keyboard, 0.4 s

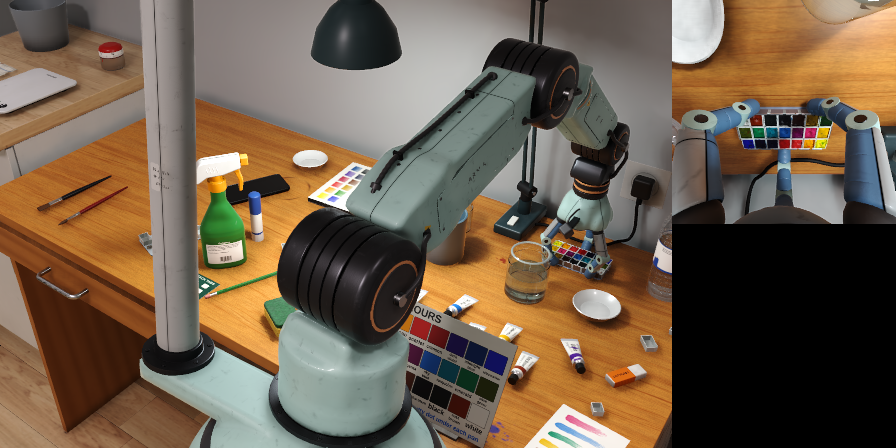R 433 851 1142, 0 100 0, -40 0 92, 68, tips 0 -39 145, 33 18 146, -42 24 146. Base. Camera 1615, -1 56 83, 100 1 0

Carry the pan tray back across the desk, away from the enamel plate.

> f1 z7 thumb 1 -7 1 index 13 0 1 middle -20 11 3
